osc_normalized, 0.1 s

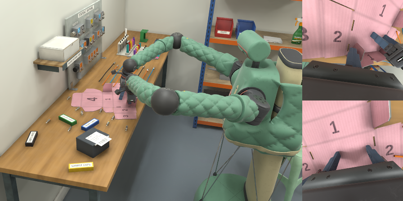R 825 -127 17, 25 6 -97, 24 -97 0, 80. L 742 -2 41, 14 -48 -87, 21 -84 50, 0. Base. Camera 460 1754 990, 8 -88 -46, -99 -12 6

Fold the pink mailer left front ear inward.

[0.000, 0.000, 0.000, 0.000, 0.000, 0.000, -0.45, -0.012, -0.069, -0.031, 0.000, 0.000, 0.000, 1.00, 0.000, 0.000, 0.000]
